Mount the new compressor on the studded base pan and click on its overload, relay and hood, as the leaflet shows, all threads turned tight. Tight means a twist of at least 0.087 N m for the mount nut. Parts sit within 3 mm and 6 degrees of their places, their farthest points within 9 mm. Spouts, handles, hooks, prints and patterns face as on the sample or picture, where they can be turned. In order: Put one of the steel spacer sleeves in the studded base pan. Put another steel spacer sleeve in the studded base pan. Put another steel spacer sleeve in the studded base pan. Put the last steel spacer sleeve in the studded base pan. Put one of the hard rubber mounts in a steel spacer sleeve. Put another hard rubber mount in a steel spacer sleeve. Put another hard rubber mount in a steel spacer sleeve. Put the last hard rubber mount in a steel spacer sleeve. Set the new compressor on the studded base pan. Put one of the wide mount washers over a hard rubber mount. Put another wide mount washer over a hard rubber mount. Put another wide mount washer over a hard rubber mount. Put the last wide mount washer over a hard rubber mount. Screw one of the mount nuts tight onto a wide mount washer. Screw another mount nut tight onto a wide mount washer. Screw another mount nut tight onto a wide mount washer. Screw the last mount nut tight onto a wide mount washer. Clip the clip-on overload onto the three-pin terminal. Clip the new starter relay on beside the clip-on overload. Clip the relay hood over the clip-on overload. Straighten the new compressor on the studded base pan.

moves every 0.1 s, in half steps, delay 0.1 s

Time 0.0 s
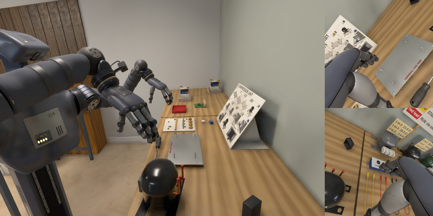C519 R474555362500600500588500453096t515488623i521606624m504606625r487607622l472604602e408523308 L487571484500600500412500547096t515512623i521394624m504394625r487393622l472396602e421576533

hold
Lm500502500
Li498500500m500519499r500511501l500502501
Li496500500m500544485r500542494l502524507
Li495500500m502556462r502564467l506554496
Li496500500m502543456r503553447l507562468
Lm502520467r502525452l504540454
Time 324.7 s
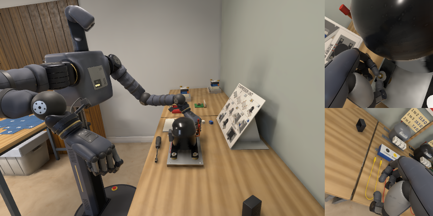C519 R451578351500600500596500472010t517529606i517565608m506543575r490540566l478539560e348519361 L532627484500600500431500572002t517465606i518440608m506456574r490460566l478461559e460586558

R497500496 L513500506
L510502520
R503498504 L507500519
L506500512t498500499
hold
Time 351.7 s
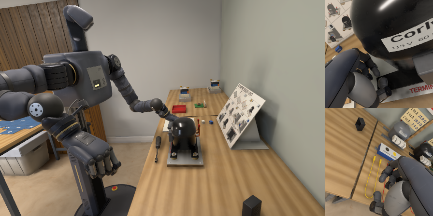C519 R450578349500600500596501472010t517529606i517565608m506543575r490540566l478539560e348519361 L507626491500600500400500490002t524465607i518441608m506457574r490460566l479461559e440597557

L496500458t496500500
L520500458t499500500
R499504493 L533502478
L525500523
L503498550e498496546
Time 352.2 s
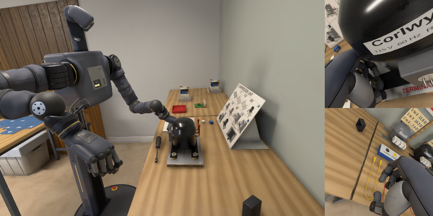C519 R451578349500600500596501472010t517529606i517565608m506543575r490540566l478539560e348519361 L510626486500600500401500490002t517465607i518440608m506457574r490460566l479461559e443596552

L480500546
L471506524t494501500
R501496507 L478506496t488504500
L491504478t487506501
R500498504 L510500474t496502500
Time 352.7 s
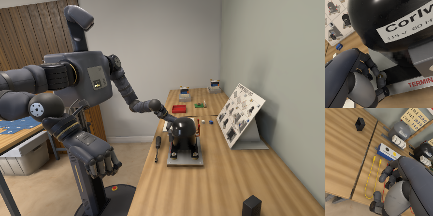C519 R451578350500600500596500472010t517529606i517565608m506543575r490540566l478539560e348519361 L506626489500600500401500490002t518465606i518439608m506457574r490460566l479461559e441597554

R500502496 L522502486
L517500515t502499500
L502498538i500502499
L486500538i500501500
L481502517t498497499
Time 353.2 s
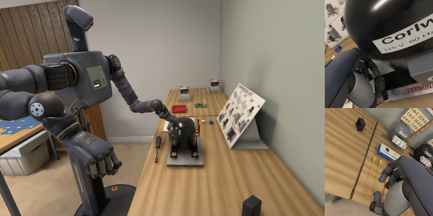C519 R450578350500600500596500472010t517529606i517565608m506543575r490540566l478539560e348519361 L508626491500600500401500490003t519467607i518441608m506457574r490460566l479461559e441597556

L484502479
L498500457
L512500461
L520500481i501505497
L516500519t502497499i501507496e512494517
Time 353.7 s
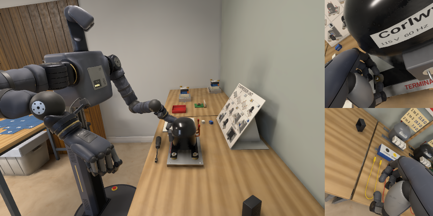C519 R451578350500600500596500472010t517529606i517565608m506543575r490540566l478539560e348519361 L508626487500600500401500490006t517468607i518437610m506457574r490460566l479461559e442597552

L504498542t501497499i500502499
L490500540
L480500515t498495498
L484502479t499498499
L497500456t499500500
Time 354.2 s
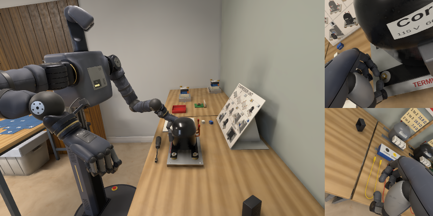C519 R451578350500600500596500472010t517529606i517565608m506543575r490540566l478539560e348519361 L506626492500600500401500490001t518464606i518440608m506457574r490460566l479461559e440597556

L512500461
L519500487
L516500523t500501500i501504498
L502500543i500501499
L486502538
